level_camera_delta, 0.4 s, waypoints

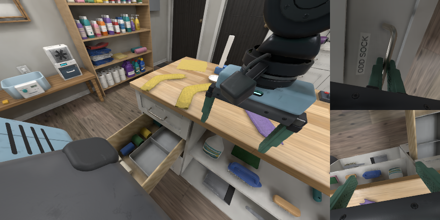R 143 198 157, 0 100 0, -77 0 64, 110. L -290 663 194, 57 49 66, -32 87 -37, 10. Base. Head 40 42. Camera 1179, 0 67 74, 100 0 0

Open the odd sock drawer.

R500500500 L496501496500500501497 B500500500
